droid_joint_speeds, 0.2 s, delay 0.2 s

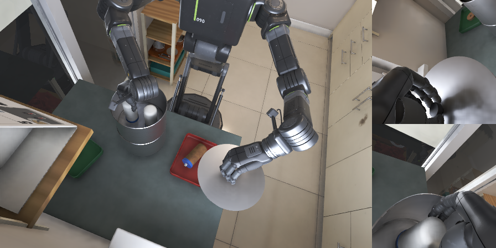R joints 105 13 -119 66 106 -110 166, 506 -180 268, 0 0 -100, -52 -86 0, 46, tips 15 16 124, 24 77 125, 5 77 125, -11 43 56, -22 42 50. L joints 78 29 -38 52 78 -81 -61, 661 253 363, 30 3 -95, -37 93 -9, 16, tips 13 -32 124, 21 -62 125, 4 -64 125, -12 -59 122, -28 -61 109. Torso joints 387. Base. Camera 925 129 1028, -48 -8 -87, -33 94 9

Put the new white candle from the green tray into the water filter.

[0.01, 0.02, 0.00, 0.06, -0.04, 0.02, -0.05, 0.44, 0.000, -0.017, 0.000, 0.000, 0.018, 0.000, 0.000, 0.014, 0.000, 0.000, -0.002, 0.009, -0.002, -0.001, 0.006, 0.00, 0.01, 0.00, 0.02, 0.00, 0.00, 0.01, 0.99, 0.000, 0.000, 0.000, 0.000, 0.000, 0.000, 0.000, 0.000, 0.000, 0.000, 0.000, 0.000, 0.000, 0.000, 0.000, 0.000, 0.000, 0.000, 0.00]
